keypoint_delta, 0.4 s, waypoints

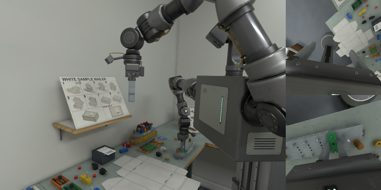R 327 557 1237, 0 100 0, -58 1 -82, 25. L -41 83 630, 0 100 0, -8 0 100, 110. Camera 605, 0 12 99, 100 -3 0

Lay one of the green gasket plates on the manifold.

R500504500497501495503501504 L500500500500500500500500500
